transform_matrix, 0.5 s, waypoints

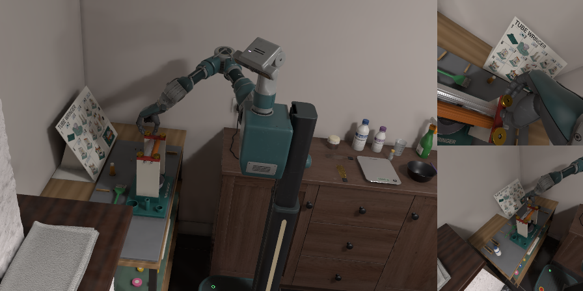R 481 -218 261, -2 -2 -100, 99 -15 -1, 30, tips 15 24 124, 24 69 125, 7 69 125, -10 40 62, -21 40 55. Base. Camera 206 1353 1194, -1 -85 -52, -99 -5 10
matrix: 0.150 0.989 -0.018 0.481 0.989 -0.150 -0.019 -0.218 -0.021 -0.015 -1.000 0.261; gripper: 0.030; thumb: 0.015 0.024 0.124; index: 0.024 0.069 0.125; middle: 0.007 0.069 0.125; ring: -0.010 0.040 0.062; little: -0.021 0.040 0.055
base: 0.000 0.000 0.000

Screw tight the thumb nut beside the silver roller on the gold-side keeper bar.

matrix: -0.635 0.773 -0.011 0.483 0.773 0.635 -0.009 -0.221 0.000 -0.015 -1.000 0.261; gripper: 0.031; middle: 0.006 0.069 0.125; ring: -0.010 0.040 0.065; little: -0.021 0.039 0.059
